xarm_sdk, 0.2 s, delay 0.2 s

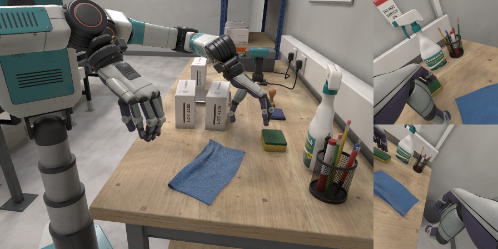R 470 111 1081, 0 0 -100, 89 45 0, 42, tips 15 19 122, 21 76 123, 4 76 123, -12 76 119, -28 78 107. L 445 469 996, 11 -15 -98, -78 -63 1, 81, tips 15 0 122, 21 -95 122, 4 -96 123, -13 -96 120, -28 -95 102. Camera 919 -109 1319, -73 54 -42, 59 81 0
right.set_servo_cartesian([469.9, 111.4, 1081.3, 179.8, 0.0, 116.5])
right.set_gripper_position(383)
right.move_thumb(14.9, 19.1, 121.8)
right.move_index(21.1, 76.1, 122.8)
right.move_middle(4.0, 76.1, 122.7)
right.move_ring(-12.1, 76.1, 119.4)
right.move_little(-27.9, 77.9, 107.2)
left.set_servo_cartesian([444.8, 468.7, 996.0, 179.4, -10.8, -50.9])
left.set_gripper_position(738)
left.move_thumb(14.6, 0.2, 122.1)
left.move_index(21.2, -95.0, 121.6)
left.move_middle(3.9, -96.2, 123.1)
left.move_ring(-12.9, -95.8, 119.6)
left.move_little(-27.9, -94.9, 101.9)

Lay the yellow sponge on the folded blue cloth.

right.set_servo_cartesian([471.1, 111.3, 1080.9, 179.9, 0.0, 116.5])
right.set_gripper_position(381)
right.move_thumb(15.4, 19.3, 121.7)
right.move_index(21.1, 75.6, 122.4)
right.move_ring(-12.1, 76.2, 119.4)
right.move_little(-27.2, 77.7, 107.1)
left.set_servo_cartesian([478.2, 539.7, 993.2, 179.9, -14.5, -44.6])
left.set_gripper_position(743)
left.move_thumb(14.6, 0.6, 122.0)
left.move_index(21.2, -95.4, 121.9)
left.move_middle(4.0, -96.5, 123.1)
left.move_ring(-12.9, -96.1, 119.5)
left.move_little(-27.9, -95.2, 101.9)
